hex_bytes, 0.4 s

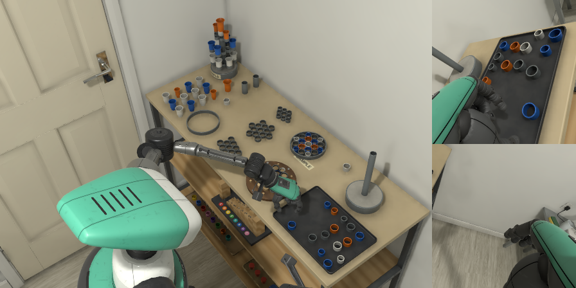R 188 1133 508, 0 100 0, 97 0 23, 96, tips 15 -12 123, 21 106 124, 4 106 125, -13 107 122, -28 104 102. L 136 1335 983, 3 100 -1, -99 3 17, 25, tips 15 -19 124, 15 -74 126, 6 -43 74, -10 -41 66, -21 -39 60. Base. Camera 1395, -6 71 70, 100 8 0

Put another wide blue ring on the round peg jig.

8008008008008008000008008008008008008008008008008008008008008008009367658DE80080EA2DBB9800800800800800800800800800800800800800800800800800800
